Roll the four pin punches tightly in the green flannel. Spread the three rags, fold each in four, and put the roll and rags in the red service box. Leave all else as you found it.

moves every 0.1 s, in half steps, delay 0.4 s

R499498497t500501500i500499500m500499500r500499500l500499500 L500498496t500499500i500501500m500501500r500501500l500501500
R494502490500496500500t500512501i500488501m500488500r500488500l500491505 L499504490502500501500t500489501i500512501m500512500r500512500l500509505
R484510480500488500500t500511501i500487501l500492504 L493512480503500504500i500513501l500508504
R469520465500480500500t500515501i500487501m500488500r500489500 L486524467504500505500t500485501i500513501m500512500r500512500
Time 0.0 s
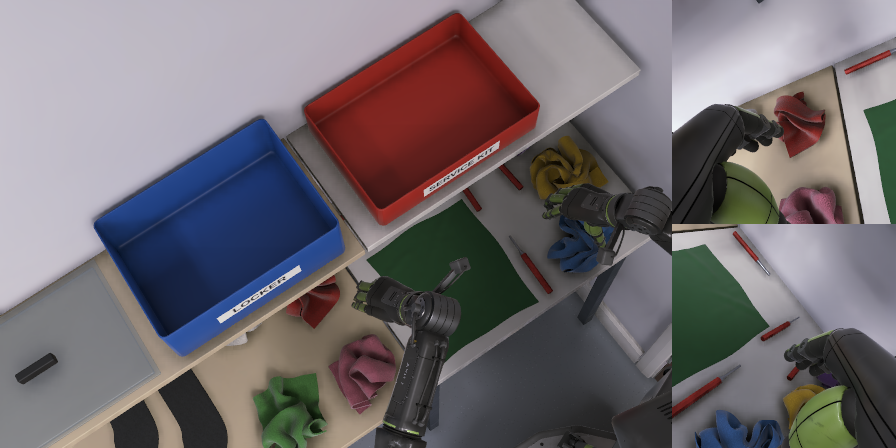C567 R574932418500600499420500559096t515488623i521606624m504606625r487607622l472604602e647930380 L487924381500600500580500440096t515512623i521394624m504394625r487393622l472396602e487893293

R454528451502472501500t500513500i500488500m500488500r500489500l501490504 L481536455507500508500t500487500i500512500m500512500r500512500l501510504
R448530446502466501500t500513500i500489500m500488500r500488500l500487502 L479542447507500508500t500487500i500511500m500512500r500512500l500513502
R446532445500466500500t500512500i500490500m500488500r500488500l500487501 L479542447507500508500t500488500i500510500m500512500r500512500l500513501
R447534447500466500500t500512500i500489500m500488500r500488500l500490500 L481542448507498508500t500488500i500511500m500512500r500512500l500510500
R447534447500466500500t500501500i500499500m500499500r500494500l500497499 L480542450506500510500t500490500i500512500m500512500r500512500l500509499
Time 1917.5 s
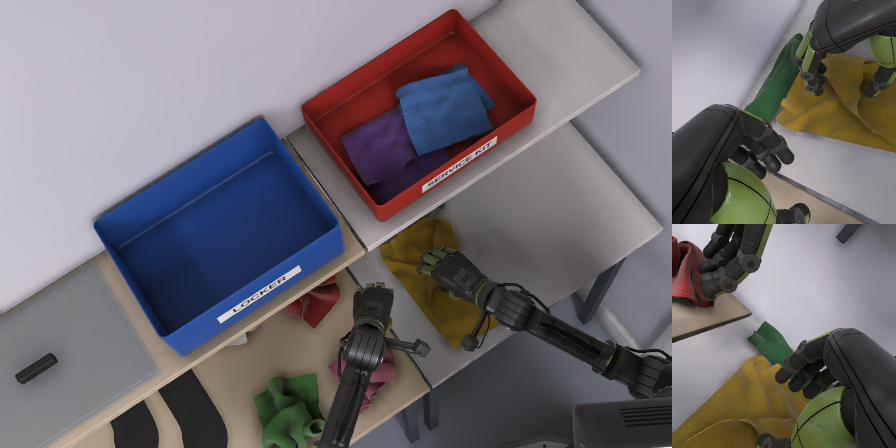C567 R506970406465588531433453558047t515516624i521578626m504578625r488578622l473580610e608947345 L481959387502599511487511401037t515479624i521428625m504427625r487427622l472425609e455906286

hold
hold
hold
Re502498508
R500500500e504496514
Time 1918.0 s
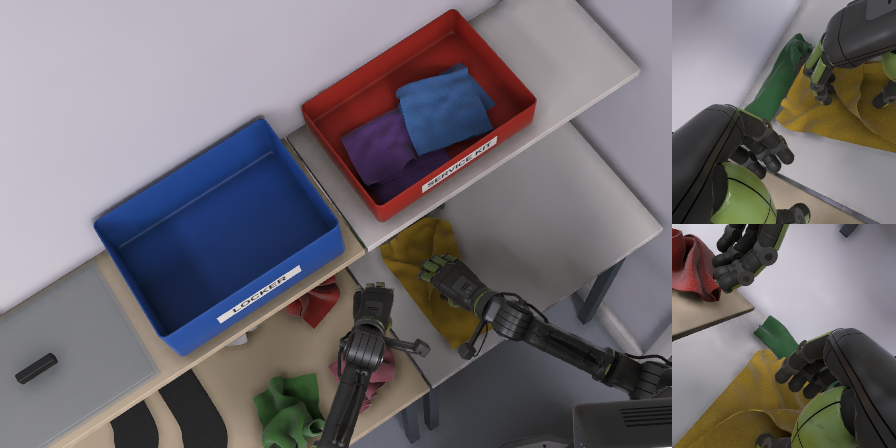C567 R506973404466588532435453559047t515516624i521578626m504578625r488578622l473580610e608947343 L481959387502599511487511401037t515479624i521428625m504427625r487427622l472425609e455906286

Re506496515
R503502499
R503502499
R503502499
R501502498
R501502498499502502500
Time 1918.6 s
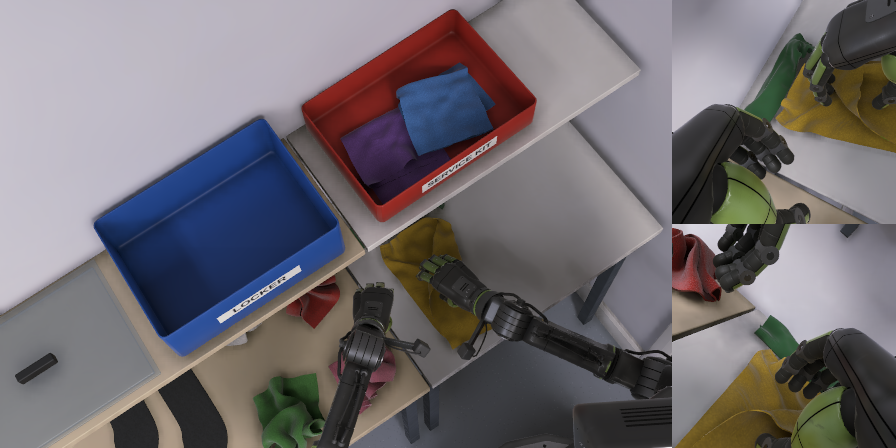C567 R506973404466588532435453559047t515516624i521578626m504578625r488578622l473580610e609947345 L481959387502599511487511401037t515479624i521428625m504427625r487427622l472425609e455906286

R502502501
R502502501
R503502499
R501502498
R501502498
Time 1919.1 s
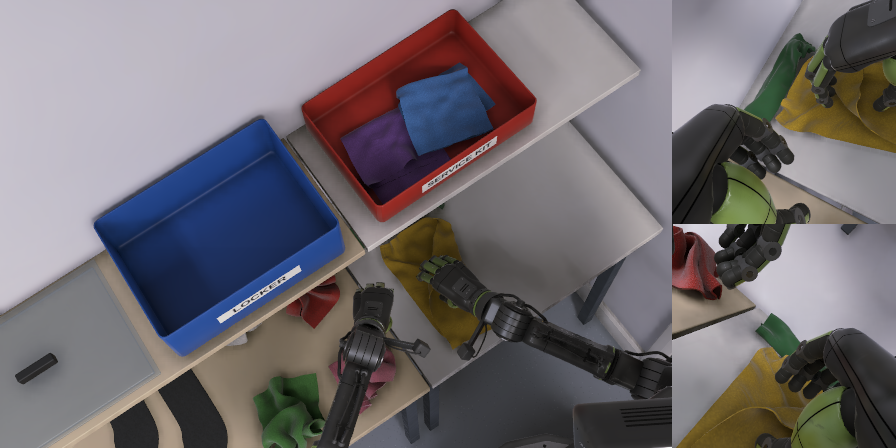C567 R506974404465588532435453560047t515516624i521578626m504578625r488578622l473580610e608947345 L481959387502599511487511401037t515479624i521428625m504427625r487427622l472425609e455906286

R503498499t500500501
Rt500499501
hold
hold
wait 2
R500498500t500498500
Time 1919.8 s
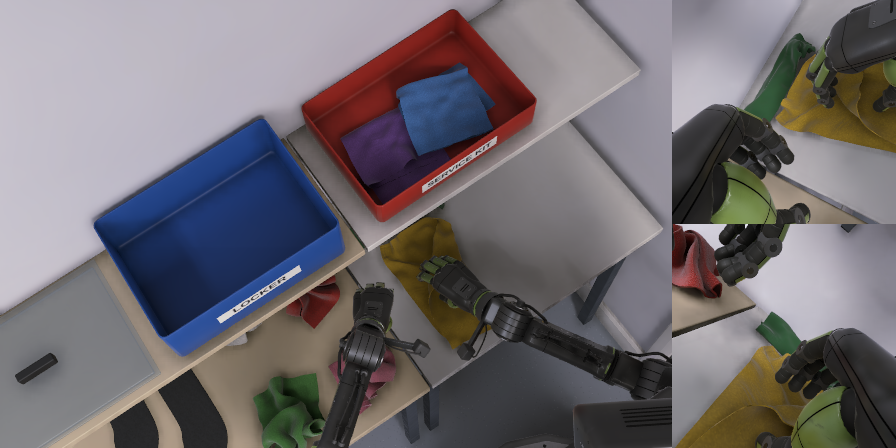C567 R506975404465588532435453560046t515517625i521578626m504578625r488578622l473580610e608947344 L481959387502599511487511401037t515479624i521428625m504427625r487427622l472425609e455906286

R501496503
R500496504
R499494506502498501500
R498494508
R497494510
R498494508t500501500
R500496509
R499498511
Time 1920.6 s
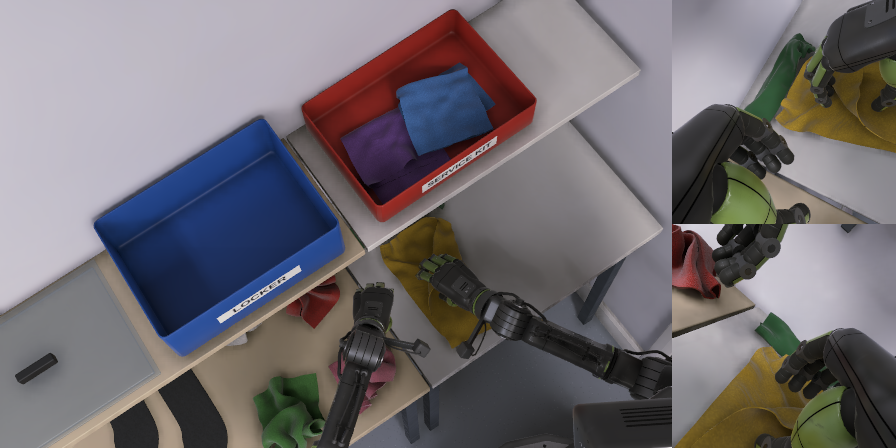C567 R505974405465588532435453560048t515515625i521578626m504578625r488578622l473580610e608947345 L481959387502599511487511401037t515479624i521428625m504427625r487427622l472425609e455906286

R499498511
R498496508
R500498509
R500498509
R499498511
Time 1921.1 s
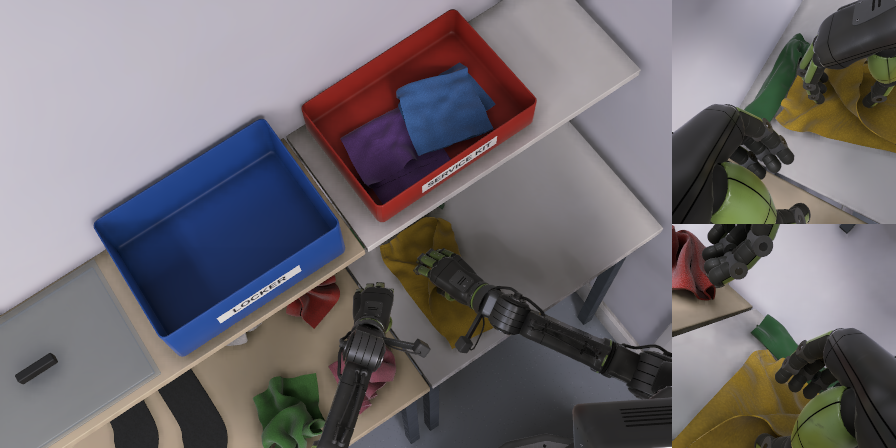C567 R504974408465588532435453559047t515516625i521578626m504578625r488578622l473580610e607946348 L481959387502599511487511401037t515479624i521428625m504427625r487427622l472425609e455906286

R498496508
R499496506
hold
R500498500
hold
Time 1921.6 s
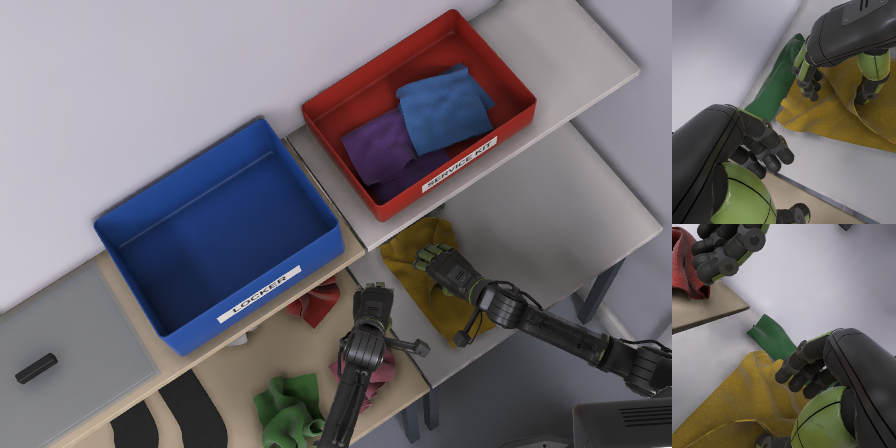C567 R503974411465588532435453559047t515516625i521578626m504578625r488578622l473580610e606945350 L481959387502599511487511401037t515479624i521428625m504427625r487427622l472425609e455906286

hold
R503498499
hold
R503498502500502500500
R504498505
R505498507500504500500
R506496510500504500500
R506496510500504500500
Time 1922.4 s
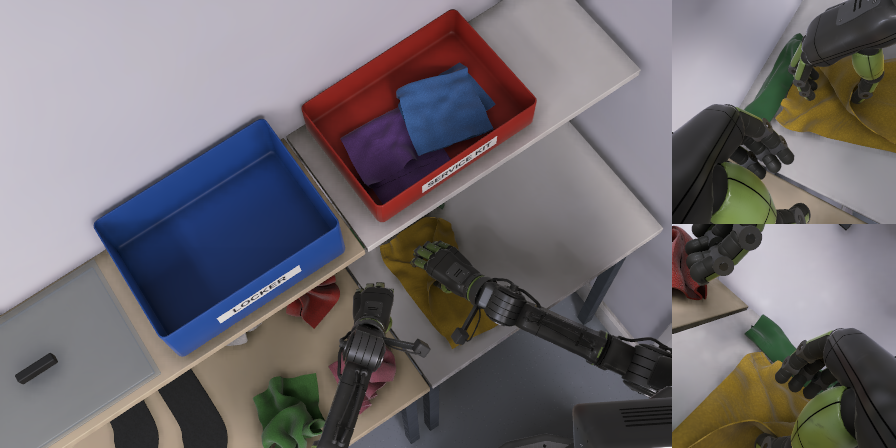C567 R503974412465588532435453559047t515516625i521578626m504578625r488578622l473580610e605945351 L481959387502599511487511401037t515479624i521428625m504427625r487427622l472425609e455906286

R508498511500504500500
R507498508500504500500
R507496508500504500500
R507496508500504500500
R507496508500504500500
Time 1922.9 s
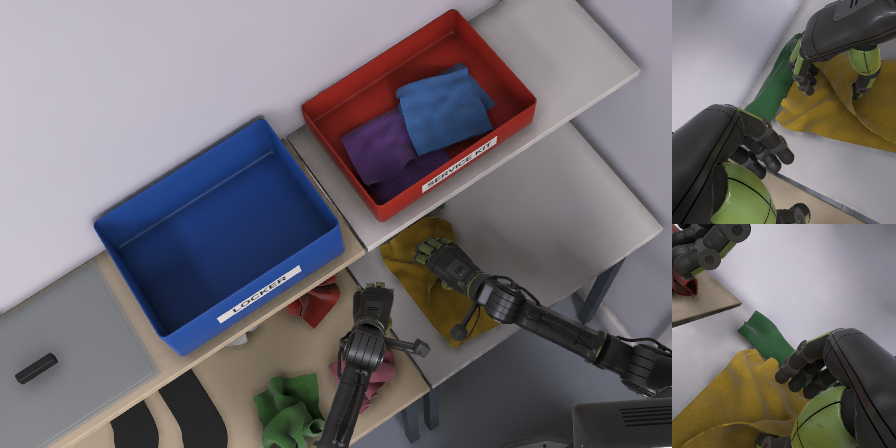C567 R504974414466588533437453561047t515516625i521578626m504578625r488578622l473580610e604945351 L481959387502599511487511401037t515479624i521428625m504427625r487427622l472425609e455906286

R507496508500504500500e500496509
R507496508500504500500e502496513
R509496509500504500500e504496514
R509496509500504500500e503496511
R507496508500504500500e499498506
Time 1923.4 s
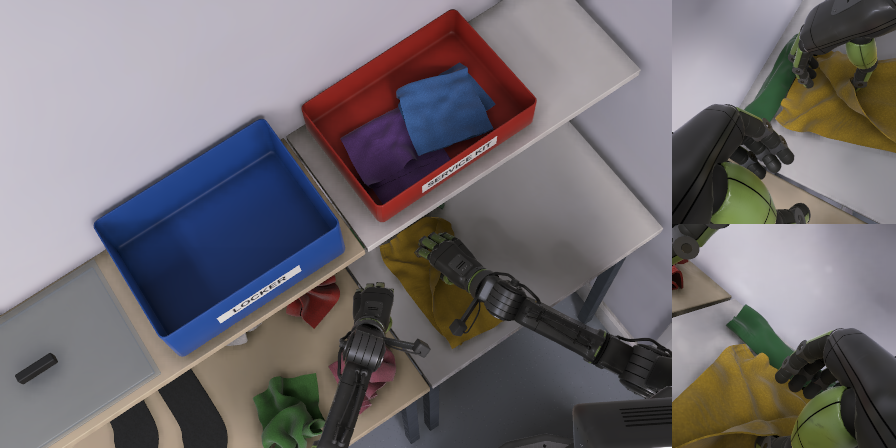C567 R505973417468588534439453564047t515516625i521578626m504578625r488578622l473580610e604945350 L481959387502599511487511401037t515479624i521428625m504427625r487427622l472425609e455906286

R508496507500504500500e497498505
R508494507500504500500e501496507
R507494508500504500500e502496513
R508494507500504500500e504496514
R508492507502504501500e506494515
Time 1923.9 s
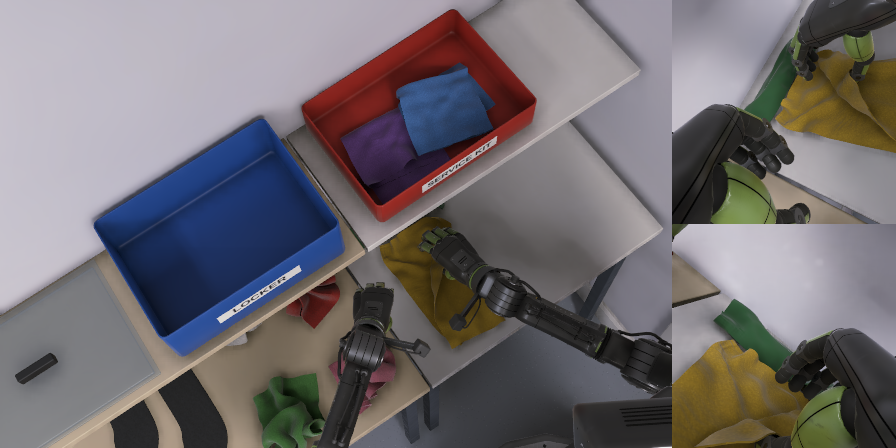C567 R507973420469588535442453566047t515516625i521578626m504578625r488578622l473580610e605944353 L481959387502599511487511401037t515479624i521428625m504427625r487427622l472425609e455906286

R508490507502504501500e506494515
R508492507500504500500e504494514
R508492507e504494514
R506492506500502500500e504494514
R505494503500504500500
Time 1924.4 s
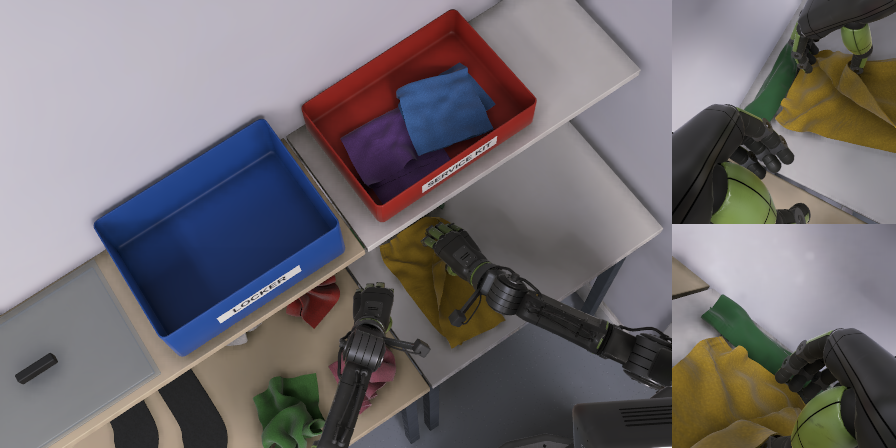C567 R508972422470588537444453568047t515516625i521578626m504578625r488578622l473580610e606943356 L481959387502599511487511401037t515479624i521428625m504427625r487427622l472425609e455906286

R503494502
R503496499
hold
hold
R504500497t500505500i500495500m500495500r500495500l500497500
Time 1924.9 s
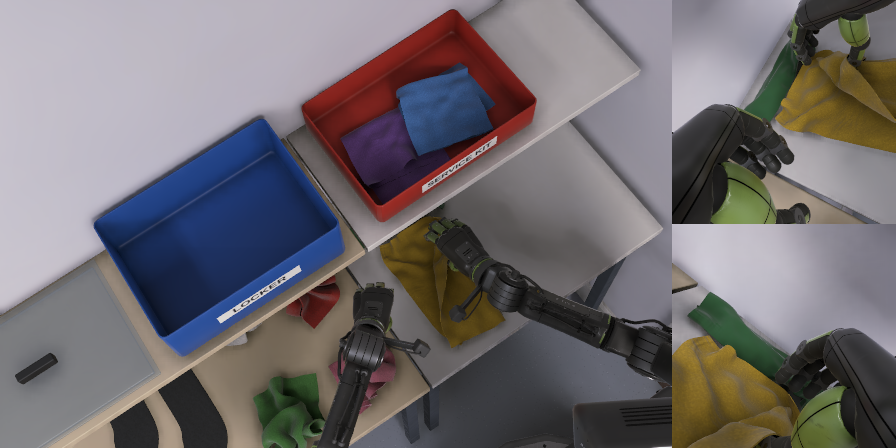C567 R510971424472588537446453570047t515516625i521578626m504578625r488578622l473580610e607942358 L481959387502599511487511401037t515479624i521428625m504427625r487427622l472425609e455906286

R505500496
R506500494t500505500i500495500m500495500r500495500
R506500494t500505500i500494500m500495500r500495500l500497500
R506502494t500505500i500494500m500495500r500495500
R506502494t500505500i500494500m500495500r500495500l500497500
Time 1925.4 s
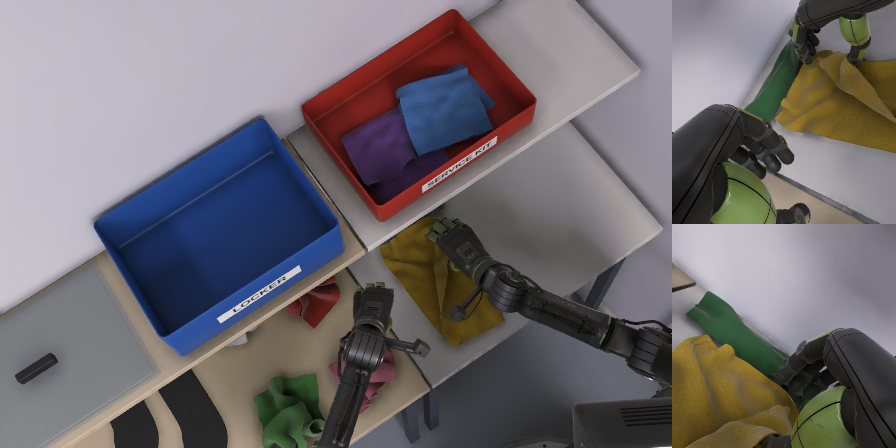C567 R510971424472588538446453570043t515518625i521576626m504576625r488576622l473579610e607942358 L481959387502599511487511401037t515479624i521428625m504427625r487427622l472425609e455906286

R506502494t500505500i500494500m500495500r500494500l499497500
R506502494t500505500i500494500m500495500r500494500
R506500494t500506500i500494500m500495500r500494500l500496500
R505500496t499505500i500494500m500495500r500494500l500496500
R505502496t499505500i500494500m500495500r500494500l500496500
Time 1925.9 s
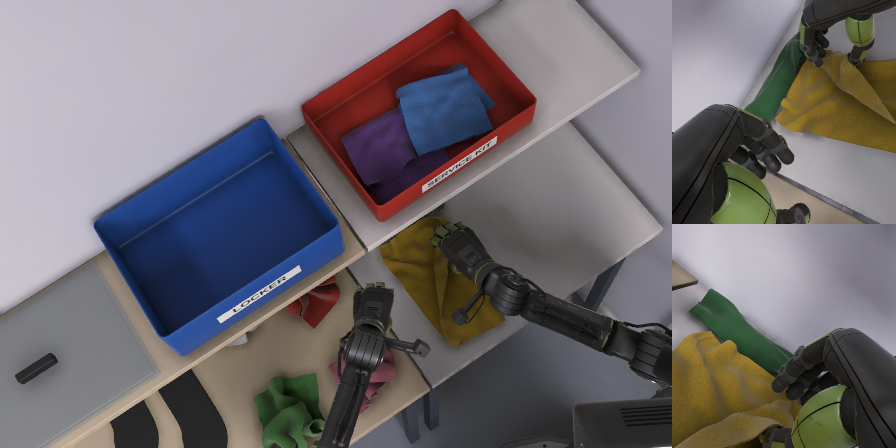C567 R511971422472588538446453570027t515525625i521567626m504568625r488568622l473575610e608943357 L481959387502599511487511401037t515479624i521428625m504427625r487427622l472425609e455906286

R506502494t500506500i500494500m500495500r500494500l500495500
R506500494t500506500i500494500m500495500r500494500l500495500
R505500496t500506500i500494500m500495500r500494500l500494500
Rt500506499i500493499m500495500r500494500l500494500
R502498497t500506499i500493498m500495500r500494500l500494500
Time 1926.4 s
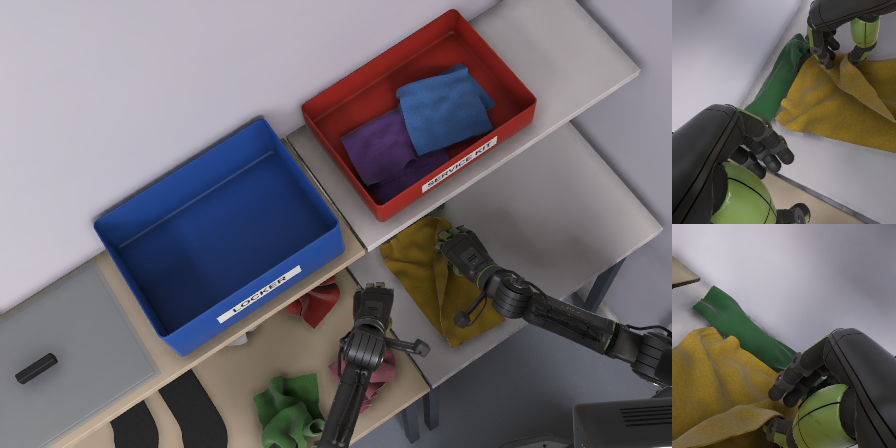C567 R512972421472588538446453570012t515532625i521558626m504560625r488559622l472569610e609943356 L481959387502599511487511401037t515479624i521428625m504427625r487427622l472425609e455906286

Rt500507499m500495500r500494499l500494500
Rm500495500l500494500
Rt500502499i499498499m500494499l500494500
Rt501509497i499494498m500497498l500491499
Rt503521492i498488496m500495497
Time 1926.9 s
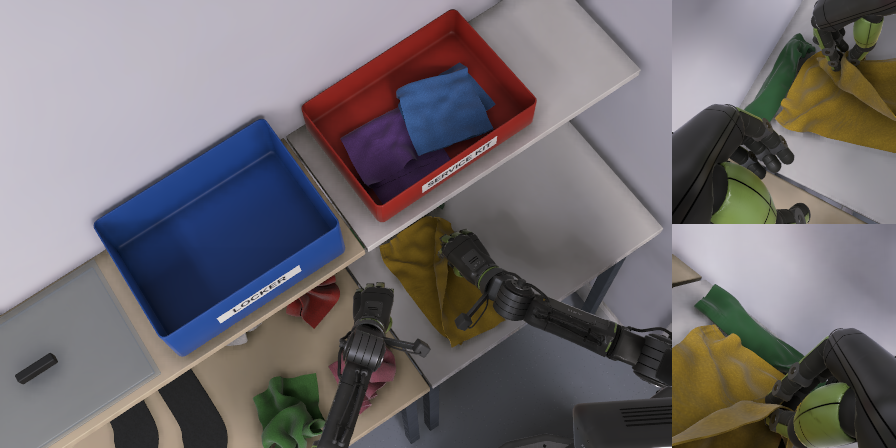C567 R513973420472588538446453570000t515538625i522551626m504553626r487550622l472560610e610944355 L481959387502599511487511401037t515479624i521428625m504427625r487427622l472425609e455906286

Rt504532486i498483493m501493495
Rt505533485i498482492m501491495
R503498499
hold
hold
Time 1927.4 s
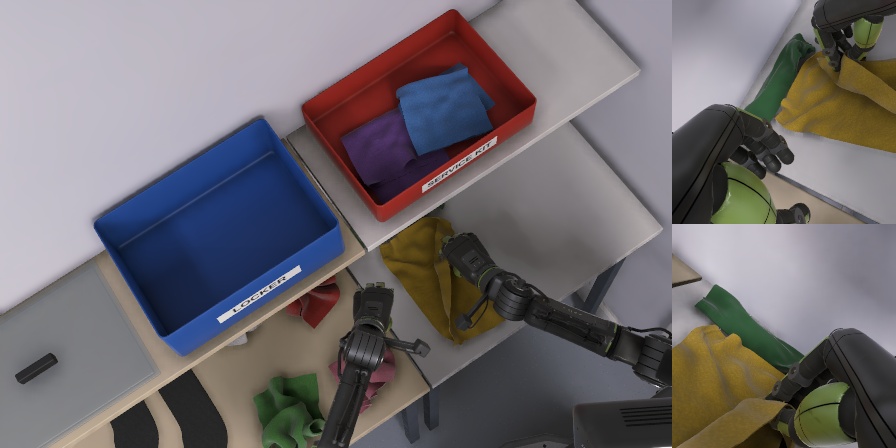C567 R513973420472588538446453570000t514539625i521550626m504551626r487547621l472550609e610944355 L481959387502599511487511401037t515479624i521428625m504427625r487427622l472425609e455906286

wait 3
R502492501498498499500
R503486502495494497500
R507480504491492495500
R510478503491490492500
R512478502491486492500
R516482504491484492500
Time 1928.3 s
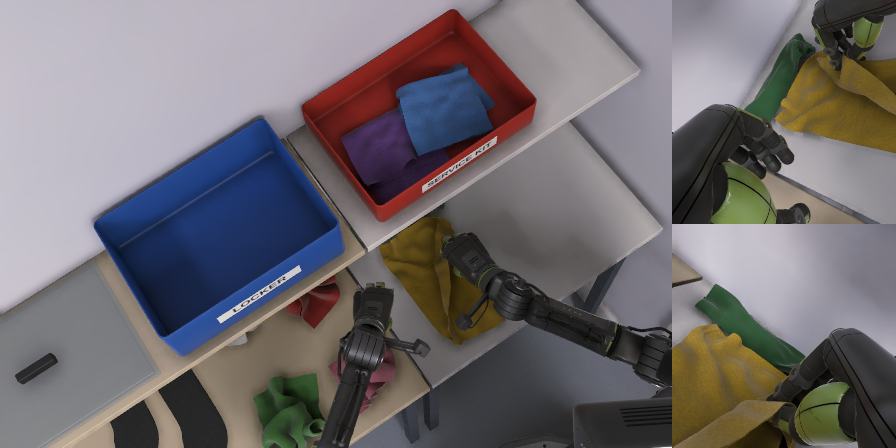C567 R513972421472589537446454570000t514541625i520550626m503552626r487547621l472549609e610943356 L481959387502599511487511401037t515479624i521428625m504427625r487427622l472425609e455906286

R519488506490484490500
R521490507491482491500
R523494508491482491500
R523496508491482491500
R518498508492486493500
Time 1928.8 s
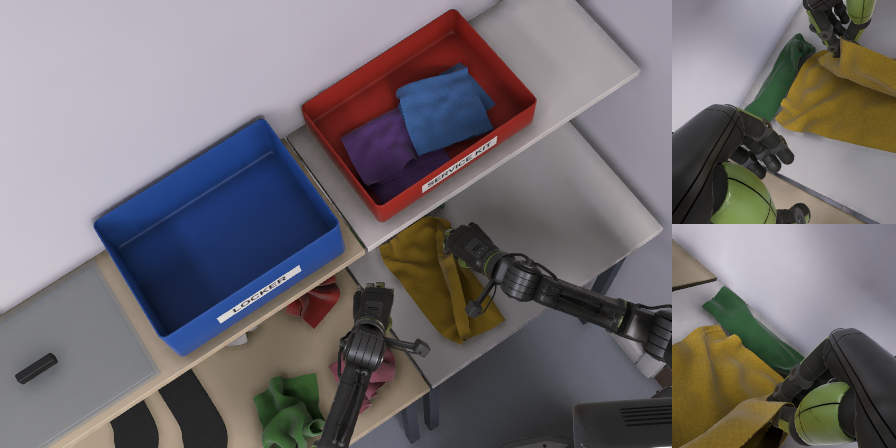C567 R516968421475593526436463567000t513541625i520550626m503552626r487547621l472549609e615938366 L481959387502599511487511401037t515479624i521428625m504427625r487427622l472425609e455906286

R515496506495490497500
R509498500497494498500
hold
R501498498
hold
